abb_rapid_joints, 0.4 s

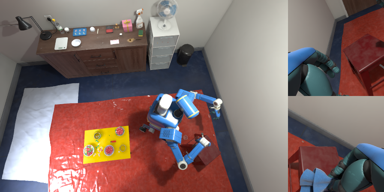R joints 44 43 -36 128 45 -103 56, 478 -98 282, -14 -3 -99, 97 18 -14, 0, tips 10 36 125, 21 45 124, 4 51 127. L joints 17 39 8 122 65 -97 5, 487 243 296, -10 -18 -98, -87 50 0, 52, tips 15 -13 124, 21 -80 125, 4 -80 125. Torso joints 368. Base. Camera -135 -396 1821, -15 32 -94, 90 43 0
T_ROB_R: MoveAbsJ [43.5,42.6,-35.9,128.2,45.3,-103.4,55.8], vmax, fine, tool0;
T_ROB_R: g_MoveTo 0.0;
T_ROB_R: Set_thumb [9.7,35.5,124.6];
T_ROB_R: Set_index [21.0,45.4,124.0];
T_ROB_R: Set_middle [4.4,51.3,126.7];
T_ROB_L: MoveAbsJ [17.5,39.0,8.3,121.5,65.0,-97.4,4.8], vmax, fine, tool0;
T_ROB_L: g_MoveTo 51.7;
T_ROB_L: Set_thumb [15.3,-13.4,124.0];
T_ROB_L: Set_index [21.0,-80.2,125.2];
T_ROB_L: Set_middle [4.0,-79.9,125.1];
Set_torso [367.5];
Set_base [0.0,0.0,0.0];

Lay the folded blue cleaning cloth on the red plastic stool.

T_ROB_R: MoveAbsJ [43.7,42.5,-35.6,128.2,45.5,-103.8,55.8], vmax, fine, tool0;
T_ROB_R: Set_thumb [20.1,75.2,104.3];
T_ROB_R: Set_index [18.2,23.1,111.1];
T_ROB_R: Set_middle [5.4,36.0,118.1];
T_ROB_L: MoveAbsJ [17.8,39.1,8.4,121.6,65.2,-97.8,5.2], vmax, fine, tool0;
T_ROB_L: g_MoveTo 52.1;
T_ROB_L: Set_thumb [15.4,-13.4,124.0];
T_ROB_L: Set_index [21.1,-80.0,125.9];
T_ROB_L: Set_middle [4.0,-80.1,125.1];
Set_torso [325.0];
